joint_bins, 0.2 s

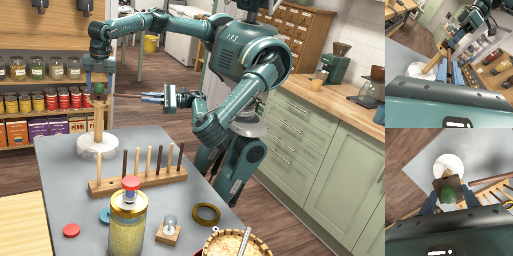R joints 98 -5 -106 41 -72 85 -37, 581 13 1064, -1 0 -100, -99 16 1, 59. L joints 52 27 -104 126 -45 -97 -57, 417 33 1046, 99 -13 -1, -11 -86 50, 11. Torso joints 483. Base. Camera 637 1122 1518, -33 -82 -46, -94 29 16

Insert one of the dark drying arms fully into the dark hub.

128 128 128 128 128 128 128 114 129 126 132 123 132 131 129 1 128 128 128 128
